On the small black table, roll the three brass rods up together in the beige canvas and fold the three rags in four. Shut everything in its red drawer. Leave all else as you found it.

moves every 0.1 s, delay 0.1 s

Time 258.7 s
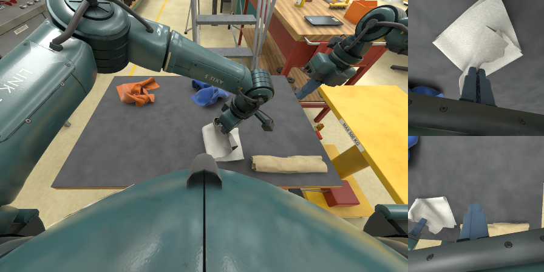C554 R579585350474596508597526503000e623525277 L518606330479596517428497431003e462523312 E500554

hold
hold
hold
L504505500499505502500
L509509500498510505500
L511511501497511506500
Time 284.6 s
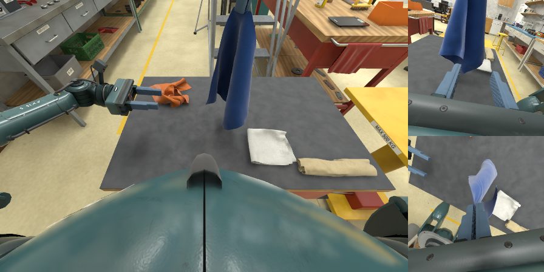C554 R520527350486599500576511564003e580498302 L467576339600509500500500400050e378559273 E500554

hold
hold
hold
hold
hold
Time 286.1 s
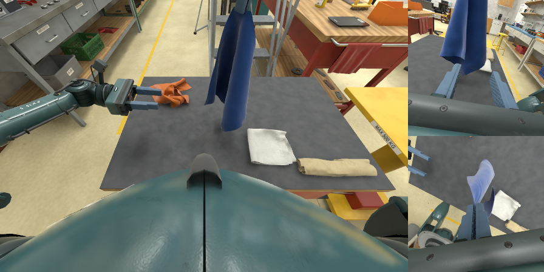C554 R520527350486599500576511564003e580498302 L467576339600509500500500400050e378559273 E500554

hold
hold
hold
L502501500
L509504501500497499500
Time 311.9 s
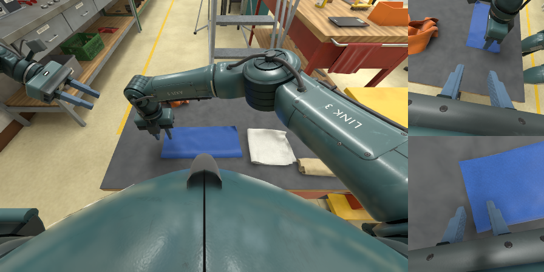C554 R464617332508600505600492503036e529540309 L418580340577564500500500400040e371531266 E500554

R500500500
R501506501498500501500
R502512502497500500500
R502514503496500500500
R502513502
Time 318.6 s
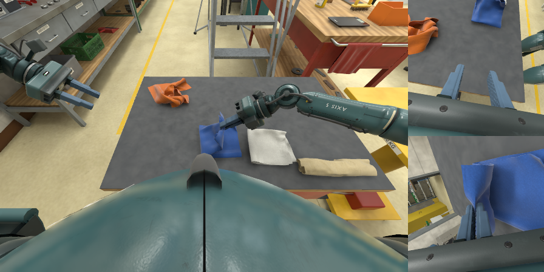C554 R517606335418557500557582503004e615558284 L418580340577564500500500400040e371531266 E500554

R511503501500500516500
R510504501501500516500
R511505501501500514500
R511508501500501504500
R509512501500500492500
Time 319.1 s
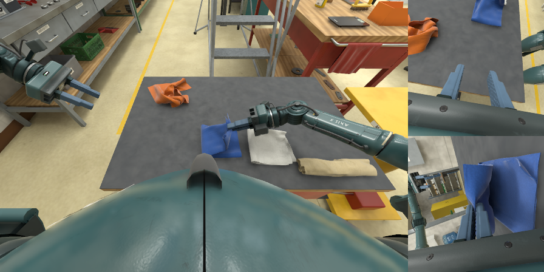C554 R522608335407537500537593504004e616567277 L418579340577564500500500400040e371531266 E500554

R508514500500500486500e503484507
R509514500500500486500
R507512500500500487500
R503511501500500488500
R501510501500500489500
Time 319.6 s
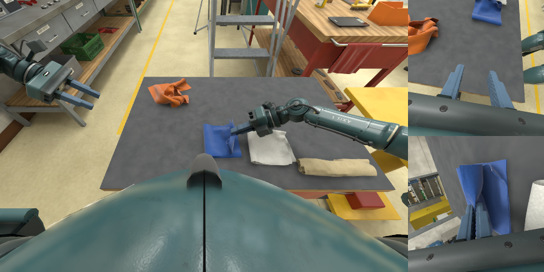C554 R527616336419559500559581504004e617561280 L418580340577564500500500400040e371531266 E500554

R501510500500500489500
R502510500500500489500
R502509500500500490500
R501506500500500494500
hold
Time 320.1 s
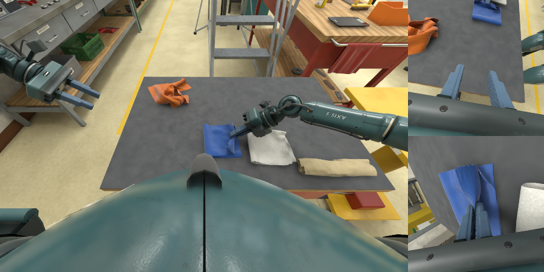C554 R527620336430572501572570504004e615557284 L418580340577564500500500400040e371531266 E500554

hold
hold
hold
R501500499500500495510
R502499499500500491512
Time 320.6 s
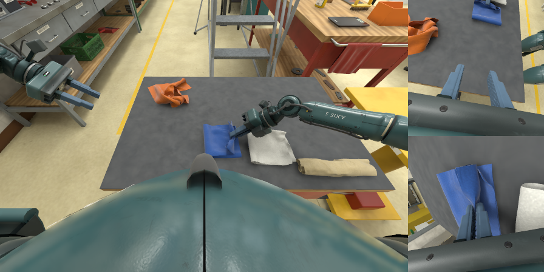C554 R528620336432574501574568504010e615557285 L418580340577564500500500400040e371531266 E500554

R502499499499500489500
R503500499499500489508
R503499498500500489500
R503499498500500489500
R506499499500500490500
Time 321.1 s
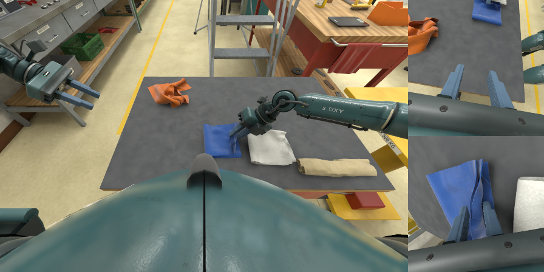C554 R529620335449586501586551503024e613551289 L418580340577564500500500400040e371531266 E500554

R510499499500499490500
R511499500500500490500
R511500500500500491500
R511500500499500491500
R511498500500499491500
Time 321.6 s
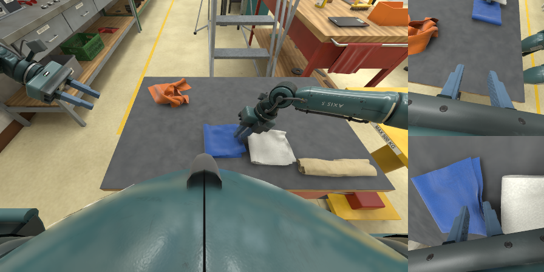C554 R534620335463593501593537503024e612548291 L418580340577564500500500400040e371531266 E500554

R506490500501495491500
R502483499502491490500
R500479499503489490500
R499480500503488491505
R496484500502487494500e491488509
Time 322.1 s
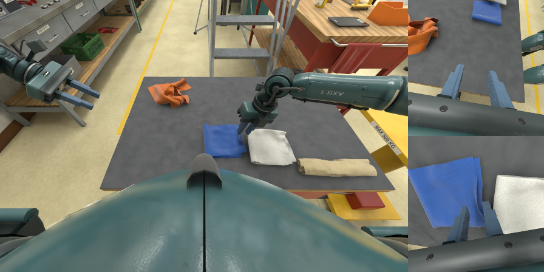C554 R536611335481598500596518519029e609541296 L418580340577564500500500400040e371531266 E500554

R493488500502486497506e490490509
R492491500502485498500
R491491499502485498505
R492491500502485498500
R492491500502485498505
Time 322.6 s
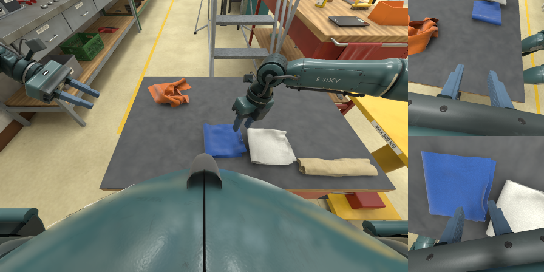C554 R533605335486599500589513543040e605537299 L418579340577564500500500400040e371531266 E500554

R492491500502485498500
R492491500502485498505
R492491500502485498500
R493492500502486498500
R495495500501491498500
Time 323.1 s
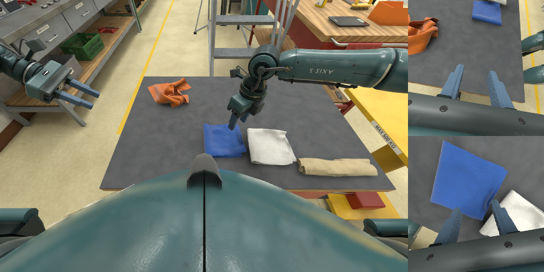C554 R528600335490600500574507567050e601535302 L418579340577564500500500400040e371531266 E500554

R498498500
hold
hold
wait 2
B500503500
B500509500
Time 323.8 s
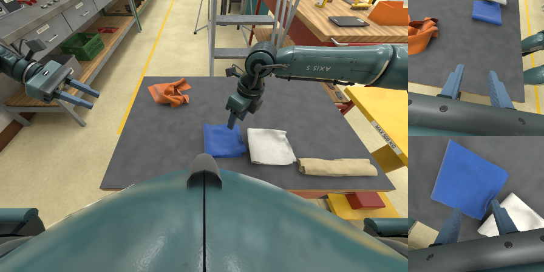C554 R528599335492600500571506571050e599534303 L418579340577564500500500400040e371531266 E500554

B500516500
B500522500
B500527500
B500531499
B500533499
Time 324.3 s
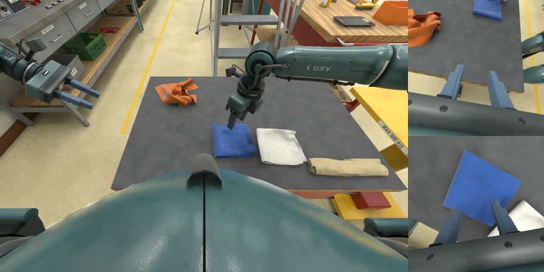C554 R528600335491600500571506571050e601534303 L417579340577564500500500400040e373531266 E500554

B500534500
B500534500
B500533499
B500530499
B500526500
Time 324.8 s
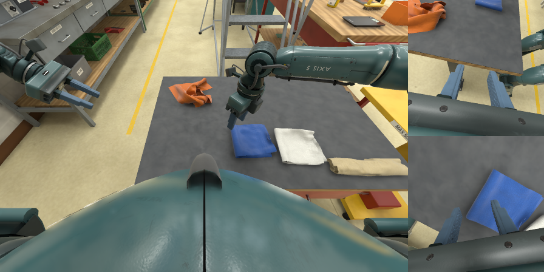C554 R528599335492600500571506571050e599534303 L418579340577564500500500400040e371531266 E500554

B500521500
B500515500
B500510500
hold
hold
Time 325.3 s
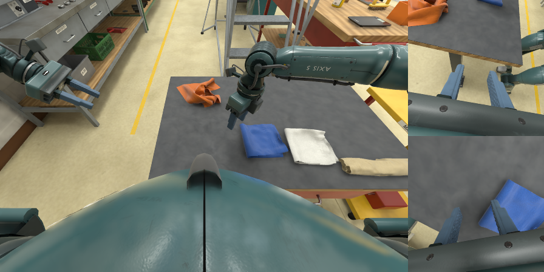C554 R528599335492600500571506571050e600534303 L418579340577564500500500400040e371531266 E500554

hold
hold
hold
hold
hold
R498501508504505501497 L507499500500500496500
